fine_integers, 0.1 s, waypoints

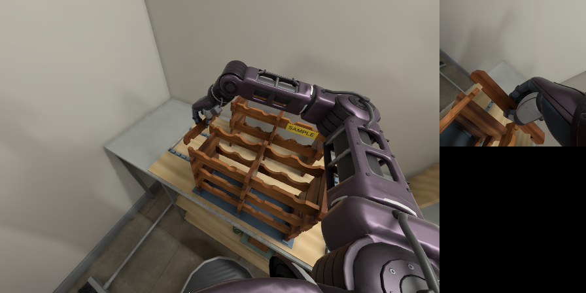R 536 -77 1166, 0 -1 -100, 70 71 0, 6, tips 13 30 104, 20 50 105, 5 49 105, -9 36 47, -19 35 43. Base. Head -15 49. Camera 127 -22 1524, 63 -17 -76, -26 -96 0
53551,-7744,116641,11940,29024,-102,648,1316,3038,10413,2026,5022,10474,470,4870,10472,-891,3572,4700,-1850,3520,4271,0,0,0,-2671,8590

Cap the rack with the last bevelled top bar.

53474,-7806,116690,12064,29029,-80,64,1251,5138,9515,1788,4078,10091,421,3573,9773,-863,3554,4686,-1792,3424,4365,-2,-1,169,-2812,8584
